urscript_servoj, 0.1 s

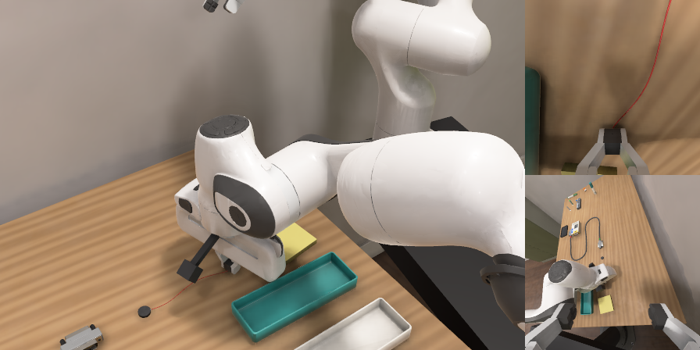R joints 36 -72 -42 161 -39 37 -151, 436 -379 374, 69 30 -66, 6 -93 -37, 80. L joints 19 52 40 88 -39 54 101, 511 -177 15, 1 0 -100, 49 -87 0, 0. Camera 715 443 756, -30 -70 -64, -92 39 0
servoj([0.6256, -1.2565, -0.7385, 2.8185, -0.6888, 0.6517, -2.6435]) # right
rq_move(0) # right
servoj([0.3230, 0.9156, 0.6940, 1.5365, -0.6844, 0.9403, 1.7545]) # left
rq_move(255) # left

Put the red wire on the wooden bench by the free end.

rq_move(191) # left
